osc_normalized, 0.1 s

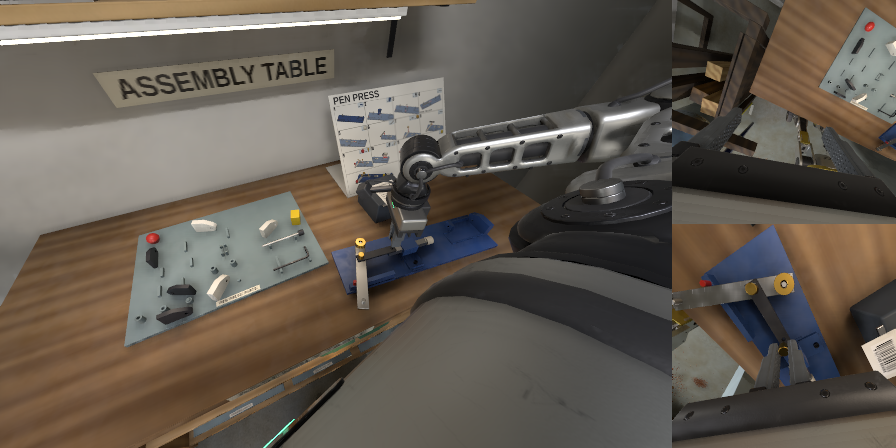R 272 -357 934, 0 0 -100, 82 -57 0, 12. L 437 362 1250, 0 0 -100, 0 -100 0, 110. Base. Head -38 48. Camera 102 -49 1344, 53 -41 -74, -62 -79 0

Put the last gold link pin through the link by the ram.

[-0.001, 0.000, -0.024, 0.000, 0.000, 0.000, 0.99, 0.000, 0.000, 0.000, 0.000, 0.000, 0.000, -1.00, 0.000, 0.000, 0.000, 0.000, 0.000]
